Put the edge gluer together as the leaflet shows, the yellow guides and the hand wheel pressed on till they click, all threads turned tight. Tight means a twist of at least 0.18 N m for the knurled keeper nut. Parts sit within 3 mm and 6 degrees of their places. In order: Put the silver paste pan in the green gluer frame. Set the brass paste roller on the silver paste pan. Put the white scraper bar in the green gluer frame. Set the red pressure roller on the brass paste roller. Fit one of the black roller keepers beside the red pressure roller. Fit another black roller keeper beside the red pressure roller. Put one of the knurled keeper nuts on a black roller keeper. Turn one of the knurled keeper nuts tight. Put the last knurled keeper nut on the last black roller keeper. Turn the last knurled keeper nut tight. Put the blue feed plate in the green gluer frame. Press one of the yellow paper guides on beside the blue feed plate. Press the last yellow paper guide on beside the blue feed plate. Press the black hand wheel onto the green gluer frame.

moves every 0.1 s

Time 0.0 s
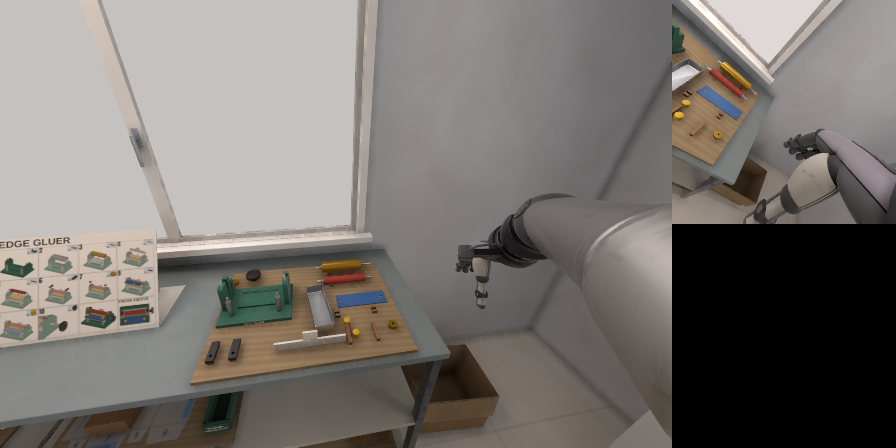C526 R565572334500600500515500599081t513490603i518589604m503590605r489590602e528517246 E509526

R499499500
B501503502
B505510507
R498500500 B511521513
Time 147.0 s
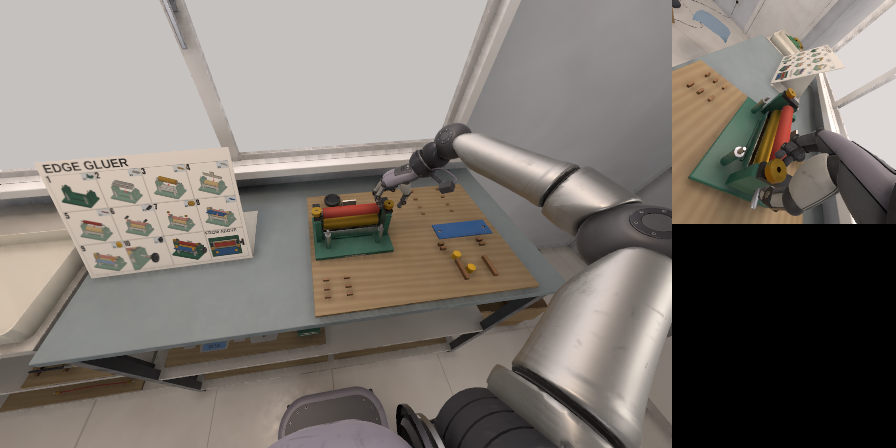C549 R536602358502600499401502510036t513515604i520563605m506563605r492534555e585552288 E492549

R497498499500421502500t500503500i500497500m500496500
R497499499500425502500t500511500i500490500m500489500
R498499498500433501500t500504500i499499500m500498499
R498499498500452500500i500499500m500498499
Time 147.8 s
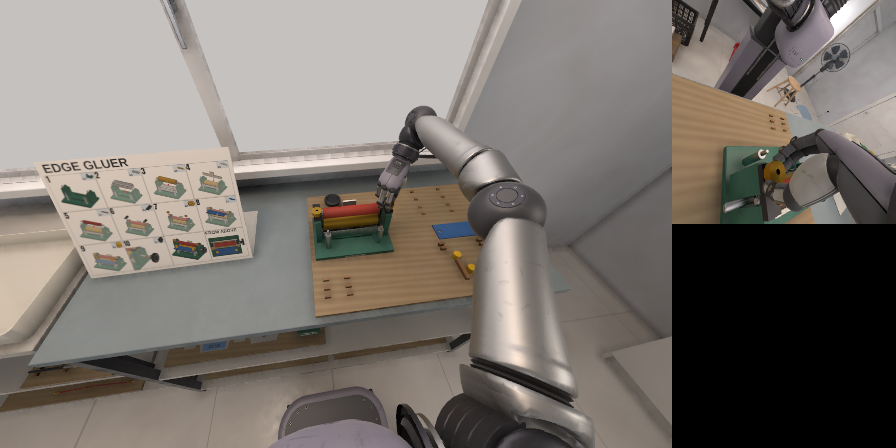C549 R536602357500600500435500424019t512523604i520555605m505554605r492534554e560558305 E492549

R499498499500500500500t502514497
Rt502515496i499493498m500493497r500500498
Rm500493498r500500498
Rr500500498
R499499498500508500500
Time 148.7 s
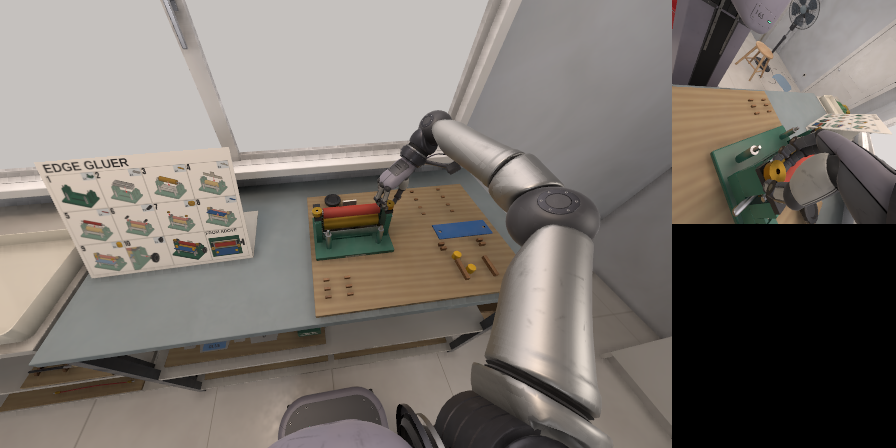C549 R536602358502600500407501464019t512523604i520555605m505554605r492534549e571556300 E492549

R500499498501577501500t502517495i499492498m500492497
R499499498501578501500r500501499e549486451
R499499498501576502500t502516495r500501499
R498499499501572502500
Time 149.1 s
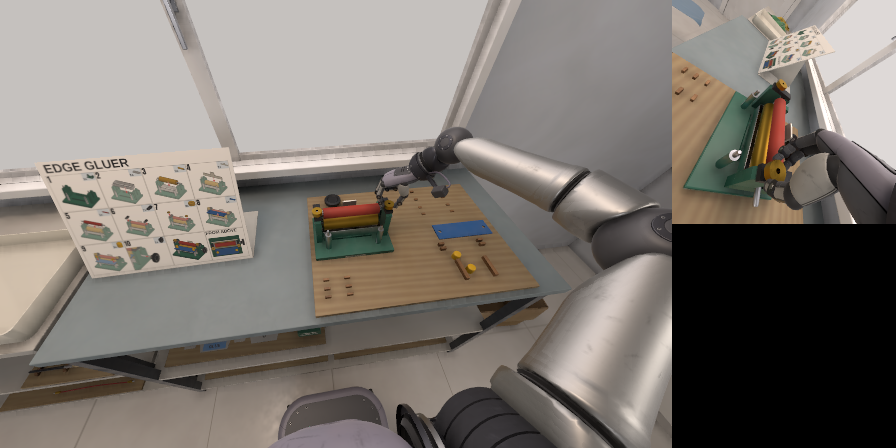C549 R536602358502600499411502546018t512524604i520555605m505554605r492535548e587551285 E492549

R497499499501568502500
R497499499501565501500e470435479
R497499499501564501500
R499499499501564500500
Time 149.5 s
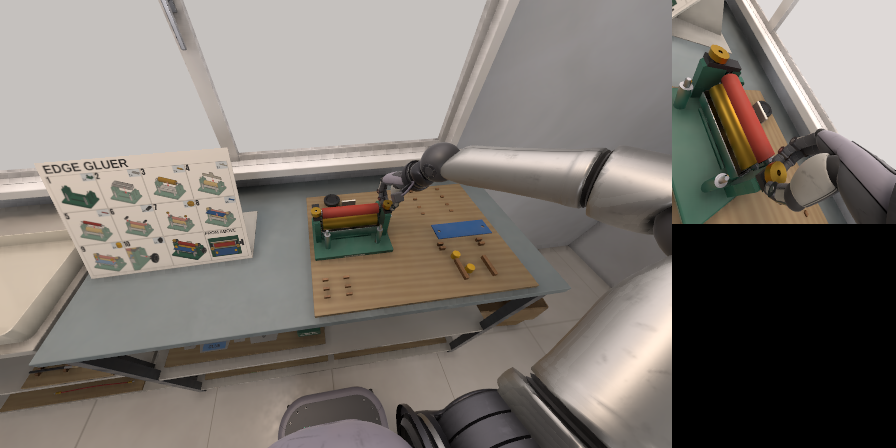C549 R535602358500600499464501593018t509523604i520554605m505554605r492535547e581534278 E492549

R500499499501565500500t506518495r500501499
R501499499501570500500
R501499499501574499500
R500499500501578499500e406497511
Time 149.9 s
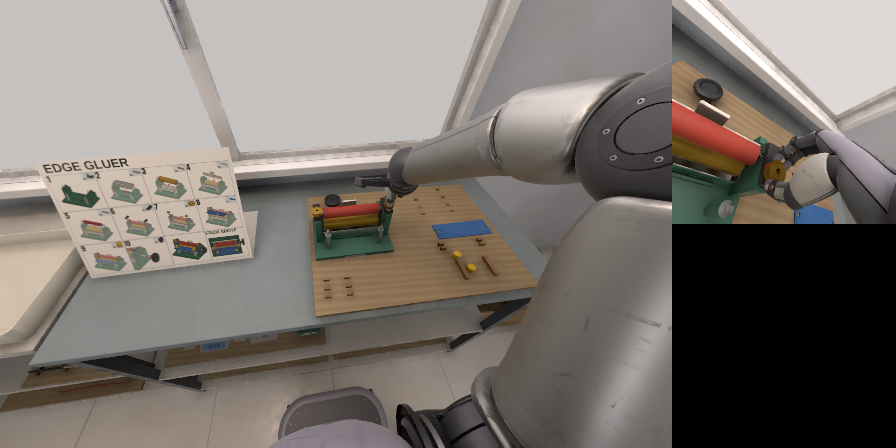C549 R536602357499600499538501592018t512524604i520555605m505554605r492536546e548514276 E492549

R499499500501578498500
R498499500501573499500e448521524
R498499500500559499500t502512496i499494498m500495498
R498499500500523499500t501504499i500499499m500499499
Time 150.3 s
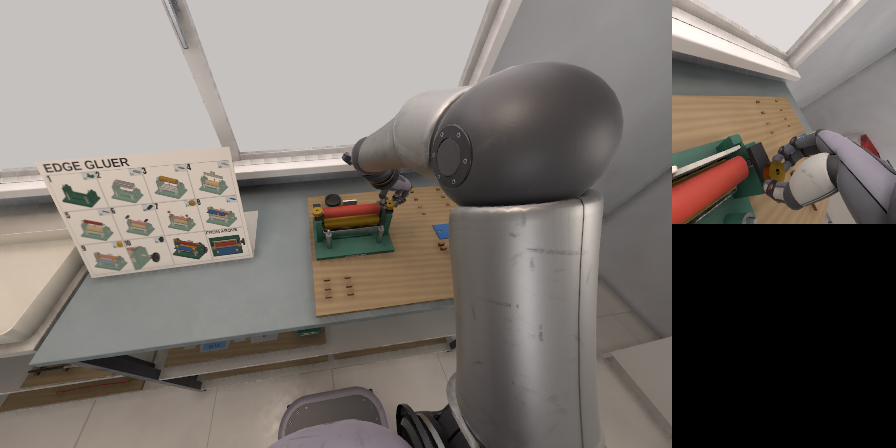C549 R536602358500600500591500541019t512522604i520554605m505554605r492536546e528519282 E492549

R499499500500484499500t500499500i500501500m500501500
R499499500500451500500t501499500i500503500m500502500e527482482
R499499499500432500500t501498500i500504500m500504500
R499500499500424500500t500497500i500505500m500506500e567486481
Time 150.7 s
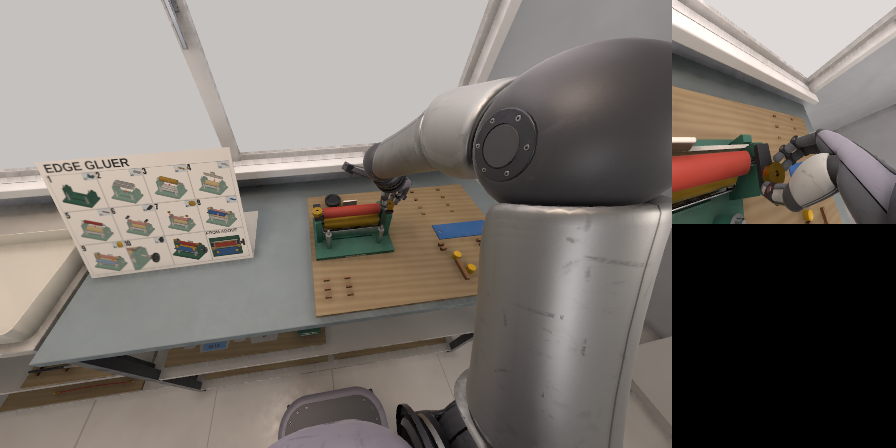C549 R536602358500600500562500578025t513519604i520558605m505557605r492536546e533516279 E492549

R498500498500422500500t499495500i500506500m500507500r500499504
R498500498500426500500t499495500r500499505
R497499499500430501500t500497500r500500505
R498499500501434501500t500499500r500499504
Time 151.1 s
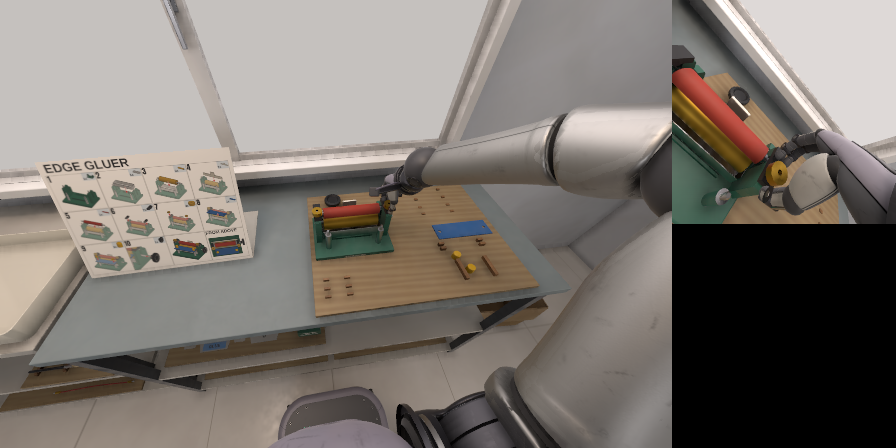C549 R535602357500600498485502599035t512515604i520563605m505563605r492536552e563519276 E492549

R500499500501436501500r500499504e597584507
R502499500501436500500t500501500
R504498500501435500500r500499502
R503498500501433501500
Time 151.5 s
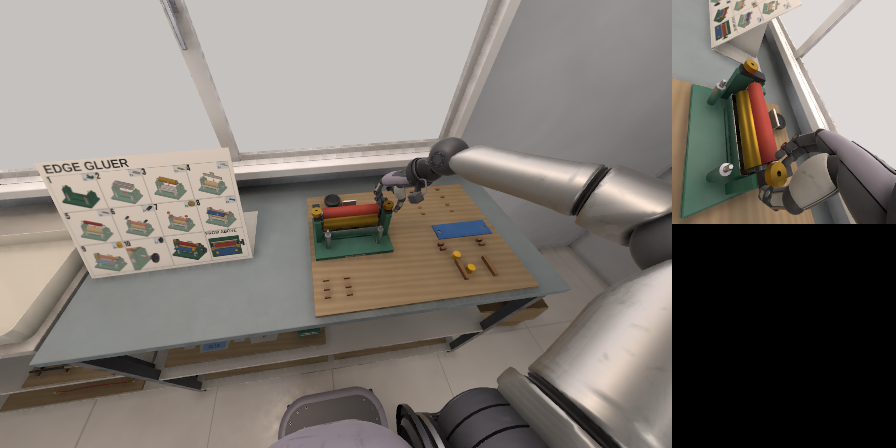C549 R535603358502600498425502566035t513515604i520563605m505563605r492534555e588543280 E492549

R501498499501429501500
R499498499501424502500
R498499499501421502500
R498499499500420502500t500503500i500498500m500498500
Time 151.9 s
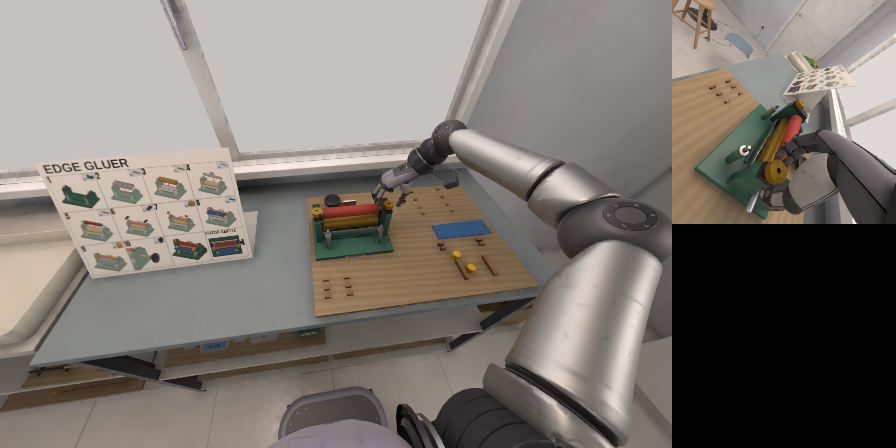C549 R536602358501600500400501490035t513516604i520563605m505563605r492534555e582553291 E492549

R498499499500425502500t500510500i500490500m500490500
R498499499500432501500t500504500i499499501m500499500
R498498498500450501500t500501500i499500500m500499500
Rt500504500i500495500m500495500
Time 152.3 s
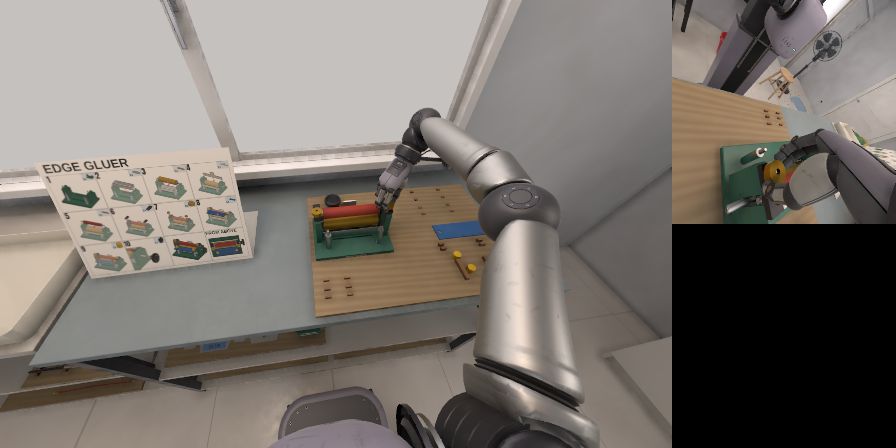C549 R536602357499600500430500428026t513521605i520560605m505559605r492534555e564557304 E492549

Rt500504500i500495500m500495500
Rt500499500i500495500m500495500
R500499499500499499500t500506498i499499499m500499499
Rt501514497i499496499m500495498r500500498
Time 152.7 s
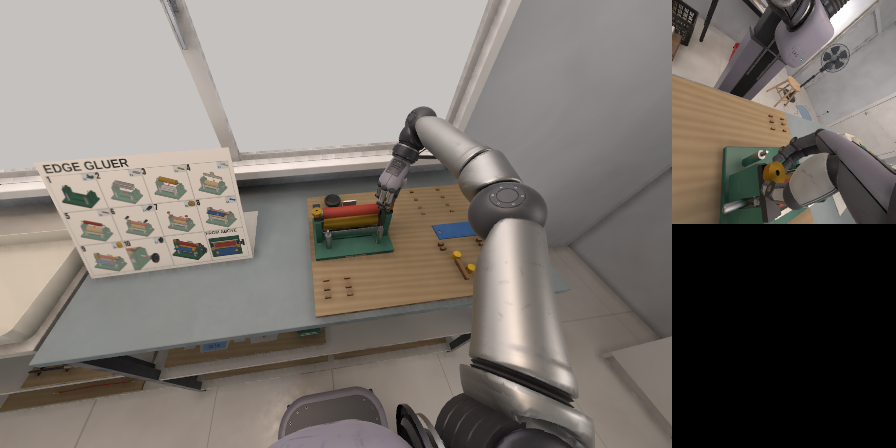C549 R536602357499600500435499424021t513522605i520555605m505555605r492534555e561558305 E492549

Rt502520494i499493498m500493497
R499499499t502519494m500492497r500500497
R499499499500507500500t502519494i499491497m500490496
R499499499500524500500r500500498e525497489
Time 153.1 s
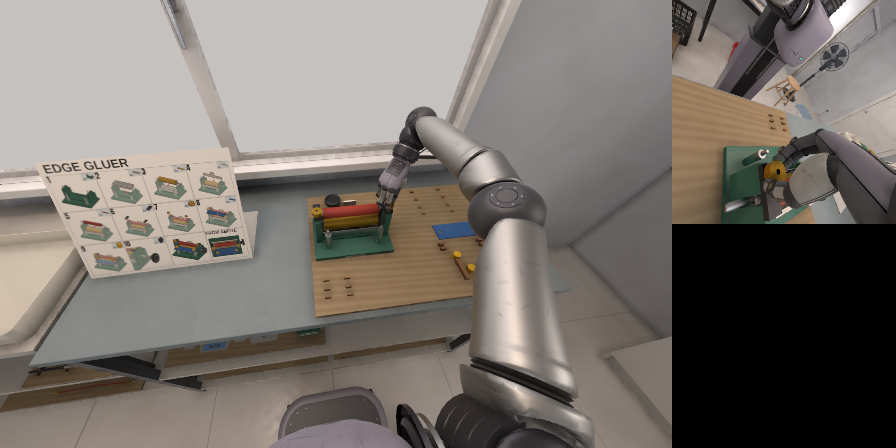C549 R536602357500600500432500426019t513524604i520555605m505555605r492534552e560558305 E492549

R499499499501544499500r500500498
R499499499501561499500r500500498
R500499499500572500500
R500499499500577501500t501518494r500500498e559488451
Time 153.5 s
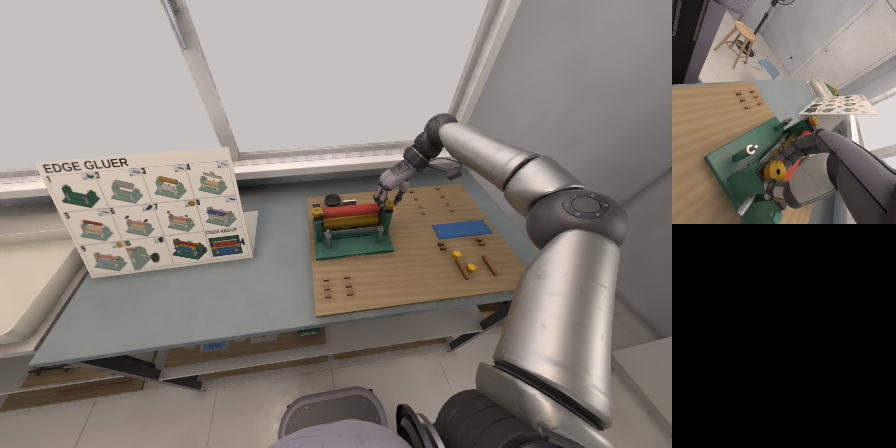C549 R536602358502600500402502482019t513524604i520555605m505555605r492534550e576554296 E492549

R499499499500578501500
R499499499501575501500
R499499499501572501500r500501498
R498499499502568502500e502461471
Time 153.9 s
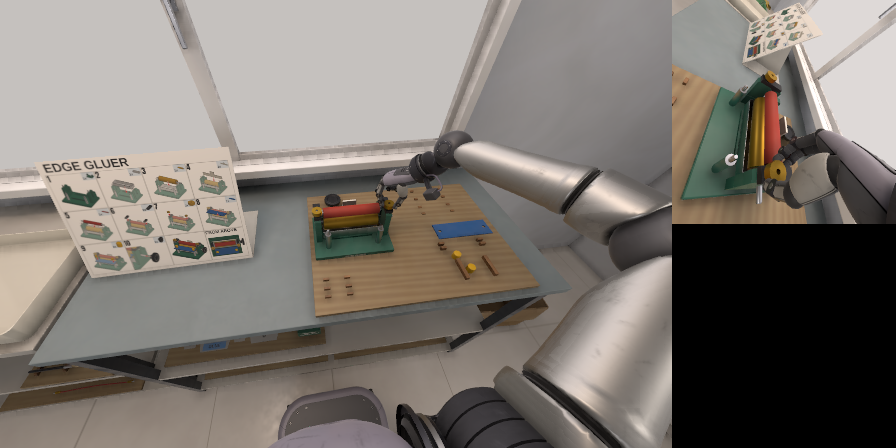C549 R536602358502600499420502560019t513524604i520555605m505555605r492534548e588548282 E492549

R497499499501564501500e477442479
R498499499501562501500
R499499499501562501500r499501500
R500499499501562501500e401430494
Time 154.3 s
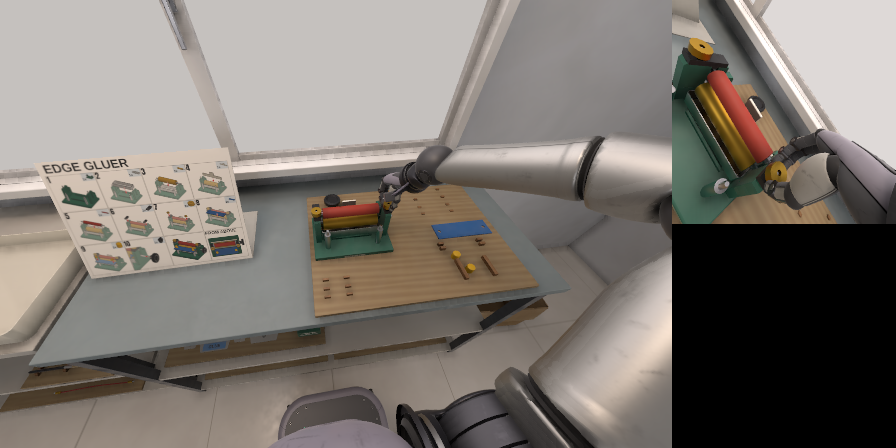C549 R535602357500600499476501597018t511524604i520554605m505556605r491535547e576528277 E492549

R501499499501567500500t504519494i499493498
R501499500501572500500
R501499500501577499500
R500499500501579499500
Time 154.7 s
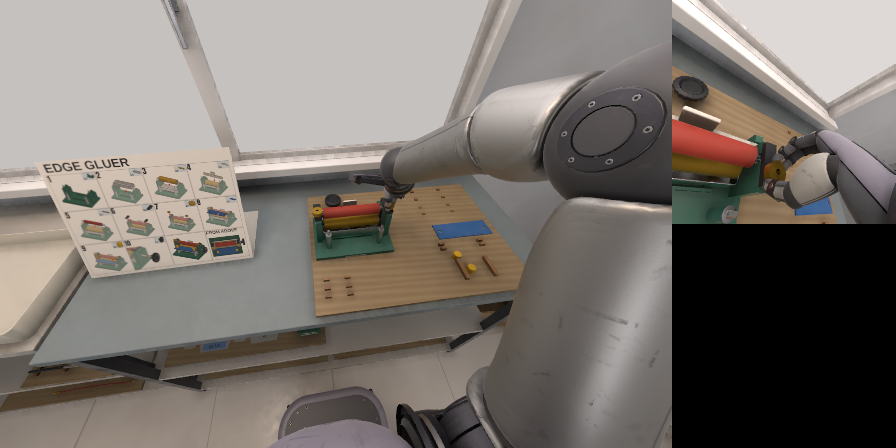C549 R536602358500600499552501585019t513523604i520555605m505555605r491536547e543514277 E492549

R499499500501575499500
R499499499500567499500t502516495i499493498m500492497e458523524
R498499499500534500500t501507498i499498499m500497499
R499499499500495500500t500500499i500501500m500501500
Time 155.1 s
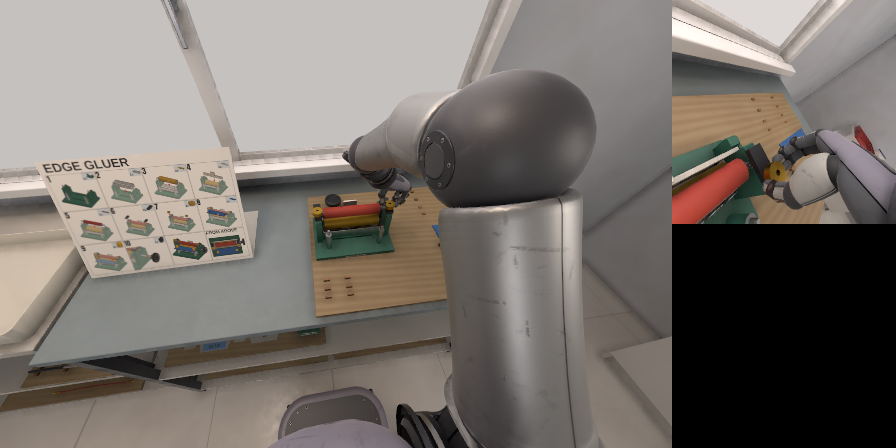C549 R536602357500600500592500539020t513522604i520554605m505555605r491536547e527520283 E492549

R499499499500459500500t500499500i500503500m500502500e524485484
R499499499500437500500t500498500i500504500m500503500
R499499498500426500500t500497500i500505500m500505500
R499500498499421500500t499495500i500506500m500506500r500499503
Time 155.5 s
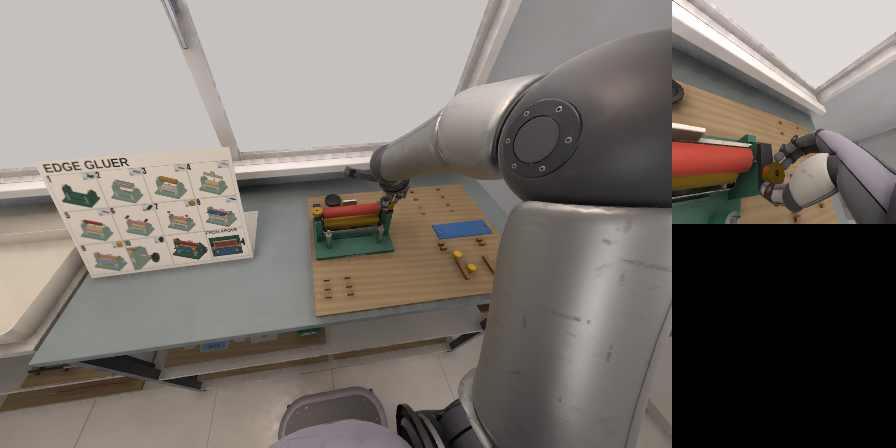C549 R536602358500600500550500587028t513518605i520559605m505559605r491536547e536515278 E492549

R498500498500424500500m500505500r501498505
R497500499500429501500t499498500r501498505
R497499500501433501500r500499505
R499499500501435501500i500501501e606582506
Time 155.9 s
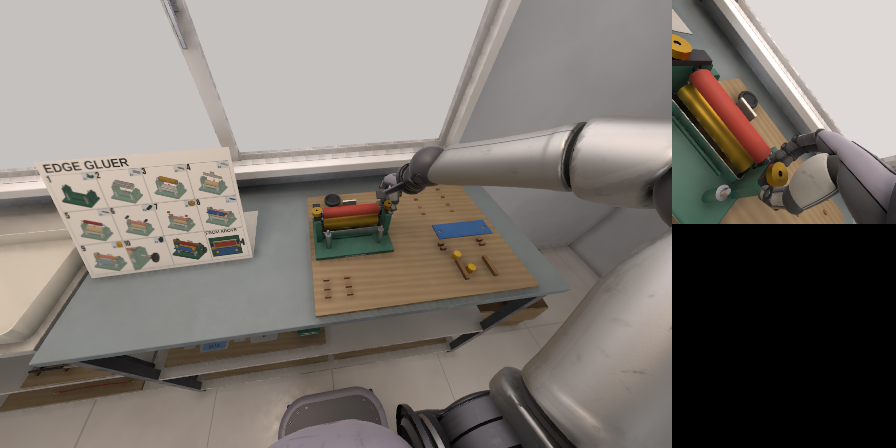C549 R535602357500600498473502596035t512515605i520563605m505563605r492533554e569522277 E492549

R501498500501436500500
R503498500501435500500
R503498500501434501500
R502499499501430501500r500500501
